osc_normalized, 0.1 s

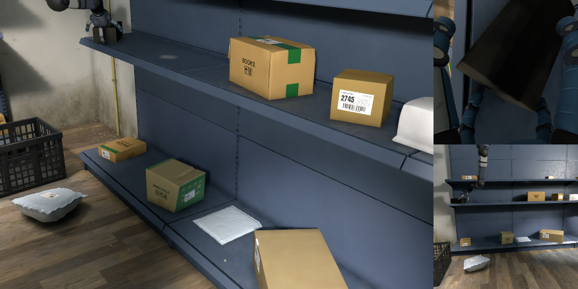R 451 364 854, 38 63 -67, 86 -52 0, 150, tips 0 -86 147, 86 0 146, 0 86 147, -66 0 146. Base. Camera -466 -1973 1217, 53 76 -38, 82 -57 1

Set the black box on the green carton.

[0.015, 0.031, -0.004, 0.000, 0.000, 0.000, -1.00, 0.000, 0.000, 0.000, 0.000, 0.000, 0.000, 0.000, 0.000, 0.000, 0.000, 0.000, 0.000, 0.000, 0.000, 0.000]
